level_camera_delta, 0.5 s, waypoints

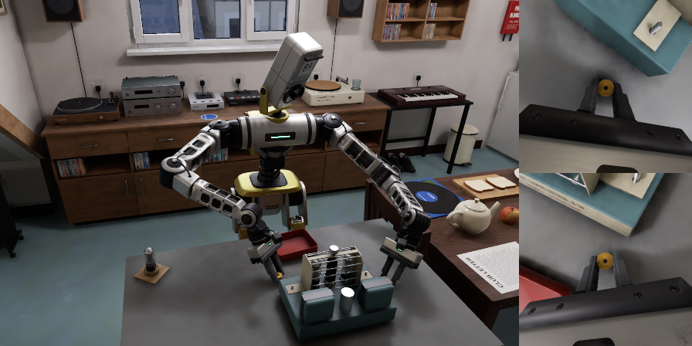R 67 832 901, 41 86 -29, -58 0 -82, 23. L 407 840 889, -38 87 -32, -64 0 77, 23. Base. Camera 856, 1 47 88, 100 -1 0

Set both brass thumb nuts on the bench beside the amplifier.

R500507500500500500517 L500500500500500500517 B500500500
